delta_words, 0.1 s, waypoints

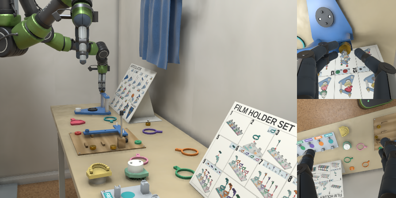R -195 89 965, -1 100 0, -21 -1 98, 126, tips 0 -75 146, 12 74 147, -12 74 147. L -262 356 1869, 1 100 -6, -4 6 100, 32, tips 0 25 145, 12 -24 147, -12 -24 146. Base. Camera 481, 1 22 98, 100 -3 0

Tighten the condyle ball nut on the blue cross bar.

R right 0 tipright 1t500500500i500500500m500500500 L left 3 up 1 away 1 ccw 44 tipleft 1 open 1t500501500i500500500m500499500 B500501500
